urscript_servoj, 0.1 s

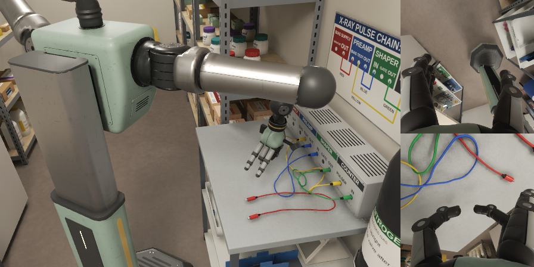R joints 82 88 -105 117 -68 -4 -47, 337 -436 91, -4 11 -99, -96 27 6, 22, tips 0 -21 129, 23 99 132, 0 19 130, -23 103 129. L joints -12 123 19 133 -69 26 -123, 373 357 327, 0 0 -100, 0 -100 0, 126, tips 0 76 145, 23 -74 147, 0 -74 147, -23 -74 147. Torso joints 803. Camera -592 -688 819, 73 42 -54, 47 -88 -4
servoj([1.4341, 1.5390, -1.8396, 2.0433, -1.1905, -0.0746, -0.8205]) # right
rq_move(211) # right
set_thumb([0.000, -0.021, 0.129]) # right
set_index([0.023, 0.099, 0.132]) # right
set_middle([0.000, 0.019, 0.130]) # right
set_ring([-0.023, 0.103, 0.129]) # right
servoj([-0.2048, 2.1508, 0.3258, 2.3292, -1.2076, 0.4533, -2.1419]) # left
rq_move(0) # left
set_thumb([0.000, 0.076, 0.145]) # left
set_index([0.023, -0.074, 0.147]) # left
set_middle([0.000, -0.074, 0.147]) # left
set_ring([-0.023, -0.074, 0.147]) # left
set_torso([0.803])

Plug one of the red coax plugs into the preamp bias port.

servoj([1.3933, 1.5752, -1.8454, 2.1036, -1.1963, -0.1172, -1.1339]) # right
set_index([0.023, 0.103, 0.128]) # right
set_middle([0.000, 0.019, 0.131]) # right
